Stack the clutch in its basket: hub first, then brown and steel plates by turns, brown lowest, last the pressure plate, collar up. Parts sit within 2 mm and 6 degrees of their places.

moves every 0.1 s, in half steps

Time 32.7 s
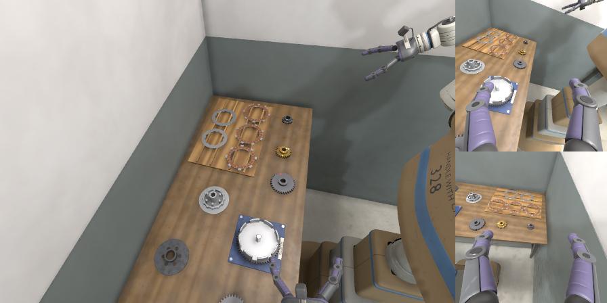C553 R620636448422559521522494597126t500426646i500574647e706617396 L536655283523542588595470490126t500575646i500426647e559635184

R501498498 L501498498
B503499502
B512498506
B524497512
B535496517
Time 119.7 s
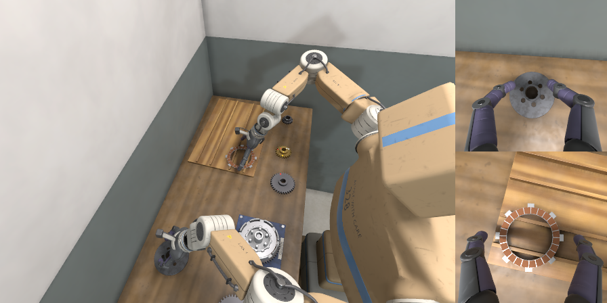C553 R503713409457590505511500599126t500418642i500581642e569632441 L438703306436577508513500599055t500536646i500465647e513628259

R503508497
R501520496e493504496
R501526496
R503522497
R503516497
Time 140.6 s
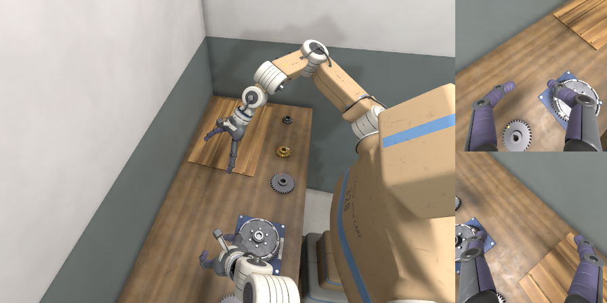C553 R481670376445577468449500586126t500418641i500582642e562618433 L482677300461577551580500561055t500536646i500464646e522610212

done
